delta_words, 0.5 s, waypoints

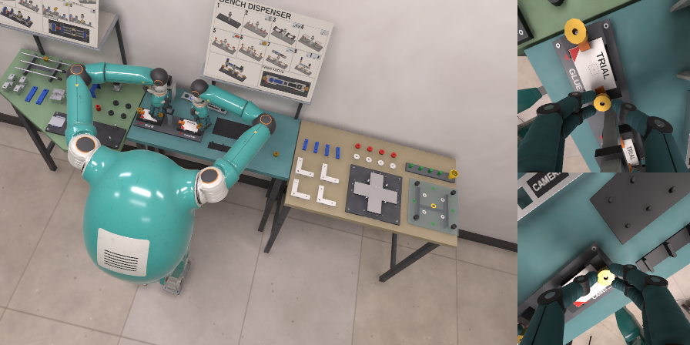R -45 1602 1104, 4 100 -4, 67 -6 -74, 16, tips 0 -16 145, 12 16 146, -12 18 146. L -222 1600 1141, -3 100 -5, 55 6 83, 20, tips 0 19 145, 12 -19 146, -12 -18 146. Base. Camera 2462, 12 87 48, 99 -13 0

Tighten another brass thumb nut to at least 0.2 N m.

R right 2 up 1 cw 63 close 15t500507497i500494498m500491497 L left 2 up 1 away 1 ccw 48 close 20t500478491i500517494m500516494 B500500500
